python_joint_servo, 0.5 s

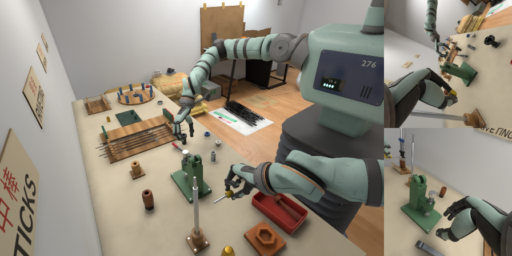R joints 21 85 -32 111 89 -37 44, 461 -336 135, -2 39 -92, 100 6 0, 31, tips 12 18 105, 18 61 106, 3 61 105. L joints 82 41 -83 86 120 -31 -48, 534 -27 162, 28 -22 -93, 9 97 -21, 4, tips 13 -28 104, 13 -52 105, 5 -38 52. Torso joints 254. Camera 806 206 578, -48 -70 -53, -81 58 -4
right.servo_j([0.359, 1.482, -0.554, 1.933, 1.549, -0.643, 0.762])
right.gripper.move(0.031)
right.move_thumb(0.012, 0.018, 0.105)
right.move_index(0.018, 0.061, 0.106)
right.move_middle(0.003, 0.061, 0.105)
left.servo_j([1.438, 0.720, -1.446, 1.500, 2.096, -0.549, -0.838])
left.gripper.move(0.004)
left.move_thumb(0.013, -0.028, 0.104)
left.move_index(0.013, -0.052, 0.105)
left.move_middle(0.005, -0.038, 0.052)
torso.move(0.254)

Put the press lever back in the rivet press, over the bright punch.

right.servo_j([0.215, 1.370, -0.565, 1.758, 1.743, -0.515, 0.273])
left.gripper.move(0.000)
left.move_thumb(0.013, -0.037, 0.102)
left.move_index(0.014, -0.045, 0.103)
